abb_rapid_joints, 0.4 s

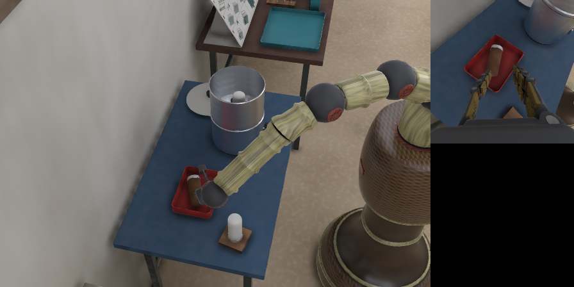R joints -22 59 20 52 -43 65 -68, 773 120 128, 13 -61 -78, -92 -37 13, 56. Torso joints 256. Camera 685 1137 1531, 3 -66 -75, -100 0 -4
MoveAbsJ [-22.3,59.2,19.9,51.8,-43.2,64.7,-67.6], vmax, fine, tool0;
g_MoveTo 55.7;
Set_torso [256.2];

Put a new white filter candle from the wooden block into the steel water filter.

MoveAbsJ [-21.5,42.7,21.3,67.6,-20.6,53.5,-103.6], vmax, fine, tool0;
g_MoveTo 58.7;
